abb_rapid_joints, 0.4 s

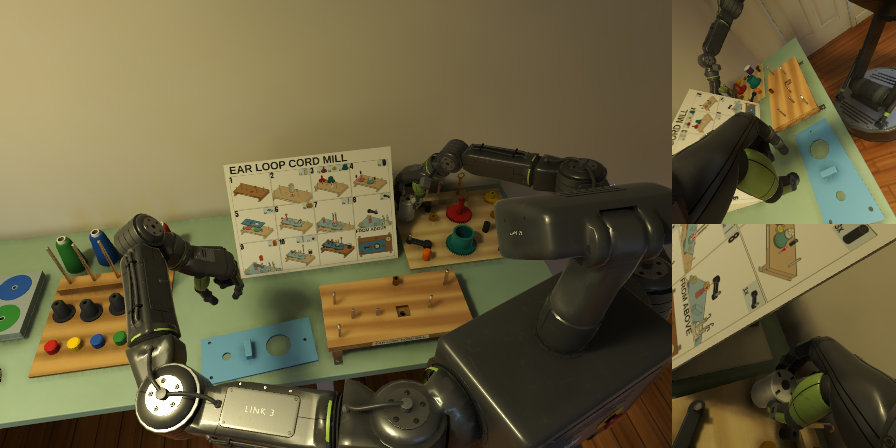R joints 80 38 -92 64 85 -41 3, 656 -234 834, 0 0 -100, 91 41 0, 37, tips 15 20 124, 24 72 125, 6 72 125, -10 40 60, -21 39 54. L joints 82 55 -69 67 118 -100 -83, 489 339 977, -1 0 -100, 19 98 0, 15, tips 15 -26 124, 15 -68 126, 6 -44 74, -10 -40 66, -21 -39 59. Torso joints 379. Base. Camera -144 405 1770, 63 -32 -71, -48 -88 -3
T_ROB_R: MoveAbsJ [79.6,38.2,-92.1,63.7,84.7,-41.4,3.0], vmax, fine, tool0;
T_ROB_R: g_MoveTo 36.6;
T_ROB_R: Set_thumb [15.2,20.5,124.4];
T_ROB_R: Set_index [24.2,71.9,125.3];
T_ROB_R: Set_middle [6.2,72.1,125.5];
T_ROB_R: Set_ring [-9.6,39.8,60.2];
T_ROB_R: Set_little [-20.8,39.2,54.5];
T_ROB_L: MoveAbsJ [82.4,55.2,-69.3,67.1,117.9,-100.1,-83.4], vmax, fine, tool0;
T_ROB_L: g_MoveTo 15.3;
T_ROB_L: Set_thumb [14.6,-25.6,124.3];
T_ROB_L: Set_index [15.1,-67.8,125.6];
T_ROB_L: Set_middle [6.2,-43.8,74.0];
T_ROB_L: Set_ring [-10.0,-40.2,66.0];
T_ROB_L: Set_little [-21.1,-39.2,59.4];
Set_torso [379.0];
Set_base [0.0,0.0,0.0];

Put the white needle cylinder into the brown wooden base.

T_ROB_R: MoveAbsJ [83.9,39.7,-90.4,66.7,84.9,-46.9,4.3], vmax, fine, tool0;
T_ROB_R: g_MoveTo 21.8;
T_ROB_R: Set_thumb [17.2,43.3,118.6];
T_ROB_R: Set_index [22.6,59.5,122.4];
T_ROB_R: Set_middle [5.6,60.3,121.9];
T_ROB_R: Set_ring [-9.5,40.2,57.1];
T_ROB_R: Set_little [-20.8,39.7,52.5];
T_ROB_L: MoveAbsJ [82.4,55.3,-69.2,67.2,118.0,-100.1,-83.4], vmax, fine, tool0;
T_ROB_L: g_MoveTo 15.2;
T_ROB_L: Set_thumb [14.7,-25.7,124.3];
T_ROB_L: Set_index [14.8,-68.3,125.6];
T_ROB_L: Set_middle [6.1,-43.8,73.3];
T_ROB_L: Set_ring [-10.0,-40.2,66.1];
T_ROB_L: Set_little [-21.6,-39.2,59.5];
Set_base [0.2,0.1,0.0];
